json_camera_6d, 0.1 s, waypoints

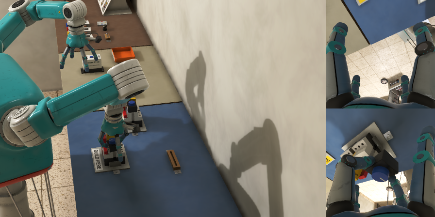R -179 125 1845, -8 74 67, -92 21 -34, 31, tips 0 -21 121, 82 0 119, 0 23 122, -75 0 122. L -332 -183 2045, 0 86 50, 53 43 -73, 126, tips 0 73 123, 73 0 123, 0 -73 123, -73 0 123. Base. Camera 1162, 0 -86 -50
{"right": {"position": [-0.179, 0.125, 1.845], "rotation": [0.392, 0.644, -0.657, -0.916, 0.210, -0.340], "gripper": 0.031, "thumb": [0.000, -0.021, 0.121], "index": [0.082, 0.000, 0.119], "middle": [0.000, 0.023, 0.122], "ring": [-0.075, 0.000, 0.122]}, "left": {"position": [-0.332, -0.183, 2.045], "rotation": [0.851, -0.262, 0.456, 0.526, 0.429, -0.734], "gripper": 0.126, "thumb": [0.000, 0.073, 0.123], "index": [0.073, 0.000, 0.123], "middle": [0.000, -0.073, 0.123], "ring": [-0.073, 0.000, 0.123]}, "base": [0.000, 0.000, 0.000]}

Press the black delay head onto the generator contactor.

{"right": {"position": [-0.181, 0.109, 1.867], "rotation": [0.279, 0.674, -0.684, -0.959, 0.154, -0.239], "gripper": 0.017, "thumb": [0.000, 0.008, 0.102], "index": [0.085, 0.000, 0.118], "middle": [0.000, -0.018, 0.090], "ring": [-0.076, 0.000, 0.122]}, "left": {"position": [-0.332, -0.184, 2.045], "rotation": [0.851, -0.263, 0.455, 0.526, 0.429, -0.735], "gripper": 0.126, "thumb": [0.000, 0.073, 0.123], "index": [0.073, 0.000, 0.123], "middle": [0.000, -0.073, 0.123], "ring": [-0.073, 0.000, 0.123]}, "base": [-0.001, 0.000, 0.000]}
